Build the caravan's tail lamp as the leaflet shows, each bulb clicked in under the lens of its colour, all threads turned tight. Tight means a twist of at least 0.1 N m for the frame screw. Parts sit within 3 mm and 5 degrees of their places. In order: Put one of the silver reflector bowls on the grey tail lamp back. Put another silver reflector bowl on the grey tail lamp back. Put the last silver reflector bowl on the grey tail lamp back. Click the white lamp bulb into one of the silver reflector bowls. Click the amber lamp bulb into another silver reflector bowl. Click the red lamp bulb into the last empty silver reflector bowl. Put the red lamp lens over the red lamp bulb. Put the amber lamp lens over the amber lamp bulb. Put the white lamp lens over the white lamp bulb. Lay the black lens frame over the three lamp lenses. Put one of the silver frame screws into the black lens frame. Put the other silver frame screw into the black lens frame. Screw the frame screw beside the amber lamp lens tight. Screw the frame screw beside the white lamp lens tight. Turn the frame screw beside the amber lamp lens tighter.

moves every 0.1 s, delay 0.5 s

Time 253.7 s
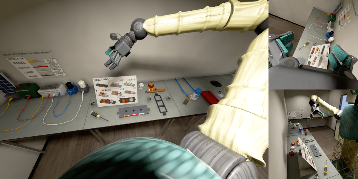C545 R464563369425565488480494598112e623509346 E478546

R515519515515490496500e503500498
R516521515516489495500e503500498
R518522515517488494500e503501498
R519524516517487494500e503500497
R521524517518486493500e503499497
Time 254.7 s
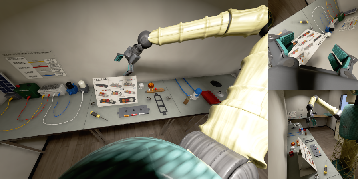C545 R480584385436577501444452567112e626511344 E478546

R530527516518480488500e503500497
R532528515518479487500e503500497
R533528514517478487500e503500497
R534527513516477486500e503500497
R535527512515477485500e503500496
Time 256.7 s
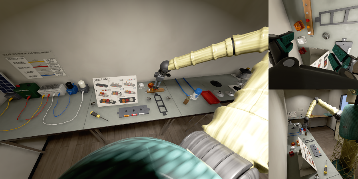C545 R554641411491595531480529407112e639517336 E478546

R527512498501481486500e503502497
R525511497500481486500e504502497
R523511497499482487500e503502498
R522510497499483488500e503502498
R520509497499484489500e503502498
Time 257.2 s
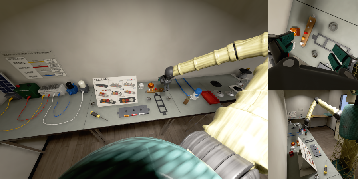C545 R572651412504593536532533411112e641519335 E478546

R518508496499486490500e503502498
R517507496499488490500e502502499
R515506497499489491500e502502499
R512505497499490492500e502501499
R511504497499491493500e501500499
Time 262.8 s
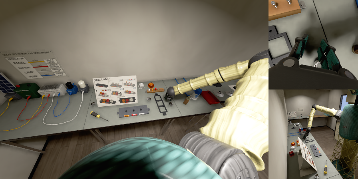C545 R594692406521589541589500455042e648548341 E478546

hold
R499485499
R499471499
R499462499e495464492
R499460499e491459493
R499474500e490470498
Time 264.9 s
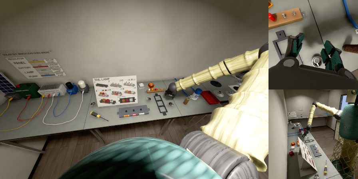C545 R594679406521589541589500455066e645534340 E478546

R503500470499503500500e507497489
R501500480e504497494
R501500490
R500500497
hold
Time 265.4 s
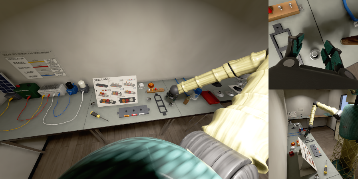C545 R596679396521589540588500453066e649533335 E478546

R500500500500501500500
hold
hold
R499515500
R499529500
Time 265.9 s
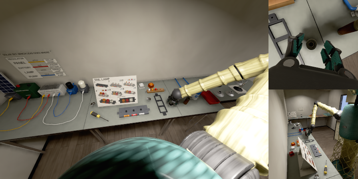C545 R597679386522590539587500450066e651533331 E478546

R500529500e511536501
R500520500e509527498
R499512499e506518498
R498506499e503511499
R498502499e502505499
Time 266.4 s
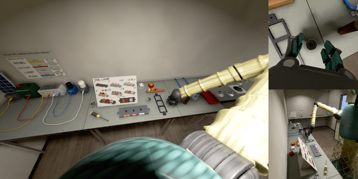C545 R597681387522590538586500450066e652536332 E478546

hold
hold
R499500499500500500476
hold
hold
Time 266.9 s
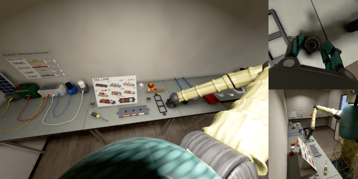C545 R596692386522590538586500450066e654549332 E478546

hold
hold
hold
R496486499
R489474498500499500500e491473503
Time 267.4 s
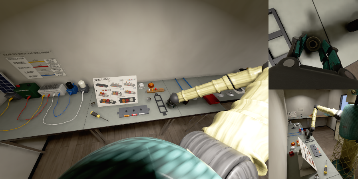C545 R597692386522590539586500450044e656550332 E478546

R472475495500496500500e491484506
R457484491500493499500e492500512
R451490489500493499500e488508519
R451493490500493500500e481505525
R451495490499492501500e474499530
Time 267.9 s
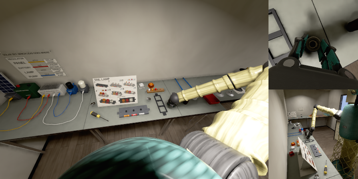C545 R596690386522590539586500450044e655547332 E478546

R451494490500492501500e467497533
R450494489500492500500e463494535
R450493489500492500500e459494534
R450493490500493501500e458494532
R451494490500493501500e455494531
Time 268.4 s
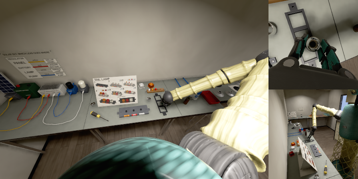C545 R575681382518589541591500459044e648545340 E478546

R450494489500492501500e453495529
R450494490500492500500e453495527
R451494490500493500500e453497524
R455497490499493501500e456500519
R467507492499495501500e465507516
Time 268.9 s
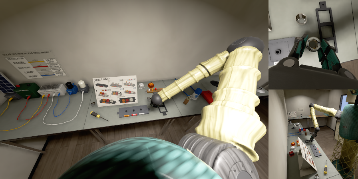C545 R548678375512589543596500473044e626542360 E478546

R481516496500497501500
R492518499
R499513500
R500508500
R500505500
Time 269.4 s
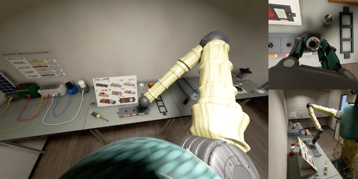C545 R522675369506590544599499487044e599539374 E478546

R500503500
R500502500
hold
hold
hold
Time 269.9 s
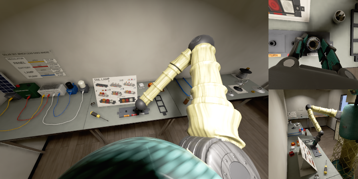C545 R516683368505590544599500489044e591545378 E478546

hold
R502503500
R504507500
R503507500
R501504500
R500501501
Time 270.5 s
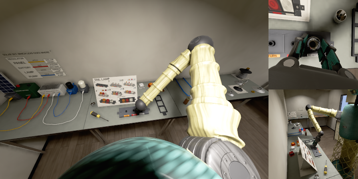C545 R516684368504590544599500489044e591546379 E478546

R500500501
hold
R499500500
R498500499
R498500498e500502501
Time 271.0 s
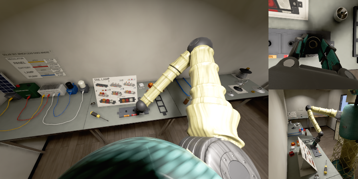C545 R518686369504590544599500489044e591548379 E478546

R499500498e501503500
R500500498e501503499
Re502502499
R501500499
R500501500
R499501500
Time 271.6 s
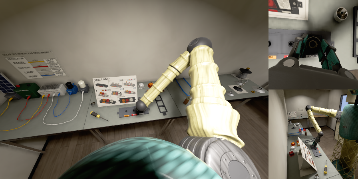C545 R518687369505590544599500489044e591549379 E478546

hold
hold
R499502500
R500504500
hold
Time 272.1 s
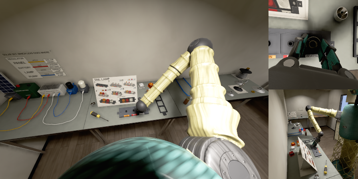C545 R518687369504590544599500489044e591549379 E478546

R499501499
hold
hold
R500500500500500500511
hold
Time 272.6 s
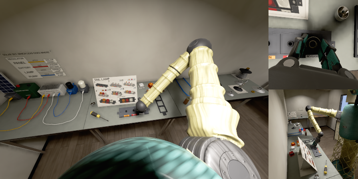C545 R518688369504590544599500489044e591550379 E478546

hold
hold
hold
hold
R500486500
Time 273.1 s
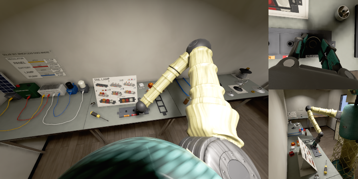C545 R518688369504590544599500489050e591550379 E478546

R502474503500500500511e511479491
R509472513e522475486
R518477525e530475482
R524485533e530479481
R526492536500501499500e530487482
R526494537
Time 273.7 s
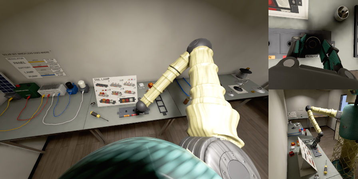C545 R518686369504590544599500489055e592548378 E478546

R526494536
R526494536e522492485
R524498533
R517508524501501500500
R509516513
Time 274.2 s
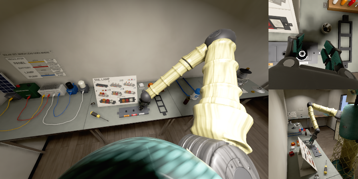C545 R527676383505590544599500489066e607537369 E478546

R502516504
R500512501
R500509499
R500506499
R499503499
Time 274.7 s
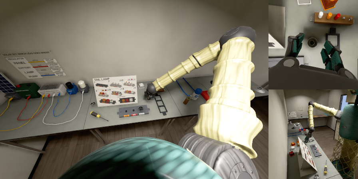C545 R540676401505590544599500488066e616534363 E478546

R499501500
hold
hold
hold
hold
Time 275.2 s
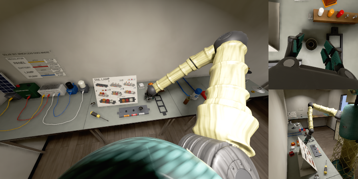C545 R541682402505589544599500488066e615538366 E478546

R499507499
R498515499e497513506
R499518500e495515507
R500517500e496513506
R499512499e498510504
R499507499e499507502
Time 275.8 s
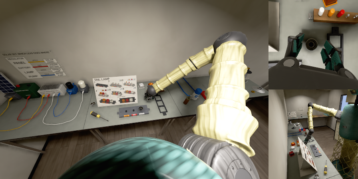C545 R541683402505589544599500488066e615539366 E478546

hold
hold
R500499500500500500476
hold
hold
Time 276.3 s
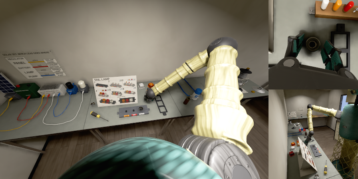C545 R541691402505589544599500488066e612545369 E478546

hold
hold
hold
R495485496
R488471490
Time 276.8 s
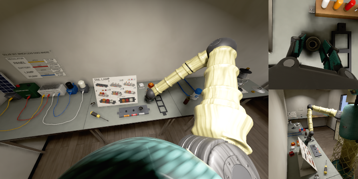C545 R541692402505589544599500488045e612546369 E478546

R476473479e490484501
R464483469e478494510
R458490466500499499500e468499516
R457492465e464500517
R458492464e460501517
R458492463e457500517
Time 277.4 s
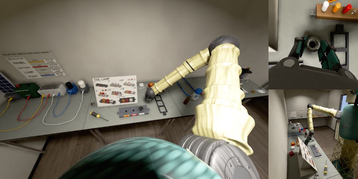C545 R538686400505589544599500488044e612541368 E478546

R458492464e454503515
R460495466e455505514
R471505475
R482516485
R492518494
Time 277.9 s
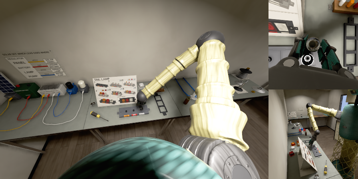C545 R517679382506589545599499489044e595540375 E478546

R498513499
R500508499
R500505499
R500503500
R500502500
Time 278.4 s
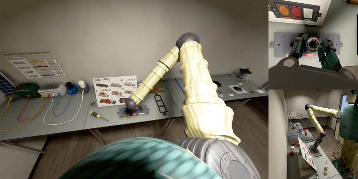C545 R500680366506589545599499489044e572545383 E478546

R500501500
hold
hold
R500502500
R501503501
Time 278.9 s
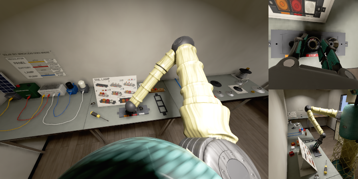C545 R499685366506589545599499489044e570548384 E478546

R501504501e504505501
R500504500
R500502500
R500500500
R500500500
R499500500
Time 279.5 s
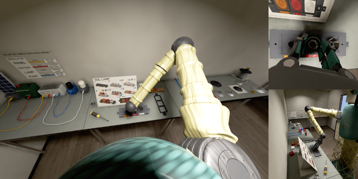C545 R500686366506589544599499489044e570549384 E478546

R498500499
hold
R500500498
hold
R501500499
